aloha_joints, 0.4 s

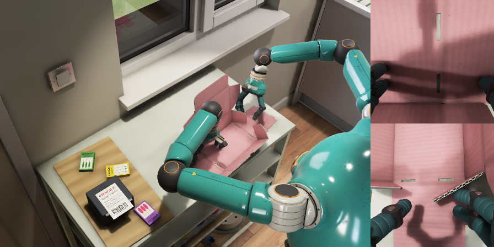R joints 102 65 -81 91 119 -71 38, 503 -137 64, -20 39 -90, 98 12 -16, 50, tips 0 -34 146, 12 33 147, -12 33 146. L joints 92 50 -67 102 81 -89 -18, 489 99 19, 1 -1 -100, -1 100 -1, 113, tips 0 67 146, 12 -63 148, -12 -63 148. Torso joints 410. Base. Camera -142 800 1242, 49 -45 -75, -66 -75 2
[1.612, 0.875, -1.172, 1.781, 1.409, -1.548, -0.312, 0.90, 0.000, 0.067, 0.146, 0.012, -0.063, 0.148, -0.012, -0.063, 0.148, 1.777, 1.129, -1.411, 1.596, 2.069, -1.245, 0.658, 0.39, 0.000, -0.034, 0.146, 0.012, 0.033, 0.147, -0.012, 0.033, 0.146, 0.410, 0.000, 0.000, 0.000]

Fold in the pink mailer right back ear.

[1.605, 0.846, -1.202, 1.754, 1.389, -1.551, -0.309, 0.76, 0.000, 0.055, 0.149, 0.012, -0.059, 0.150, -0.012, -0.065, 0.148, 1.964, 0.862, -1.543, 1.462, 1.939, -1.386, 0.881, 0.38, 0.000, -0.033, 0.145, 0.012, 0.028, 0.147, -0.012, 0.033, 0.146, 0.409, 0.000, 0.000, 0.000]
